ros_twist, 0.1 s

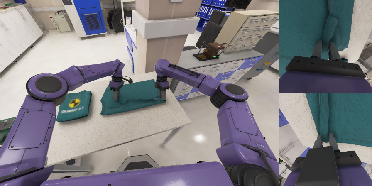R 504 -199 24, -44 -8 -90, 88 16 -44, 26. L 529 117 25, -41 16 -90, -84 31 44, 26. Base. Head -5 50. Camera 127 -7 538, 64 -6 -77, -9 -100 0

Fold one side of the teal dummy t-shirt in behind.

right_twist: {linear: {x: 0.006, y: -0.003, z: -0.004}, angular: {x: 0.12, y: -0.52, z: 0.01}}
right_gripper: {position: 0.026}
left_twist: {linear: {x: 0.004, y: 0.001, z: -0.001}, angular: {x: -0.21, y: -0.52, z: 0.07}}
left_gripper: {position: 0.026}
cmd_vel: {linear: {x: 0.000, y: 0.000}, angular: {z: 0.00}}
head: {pan: 0.00, tilt: 0.00}
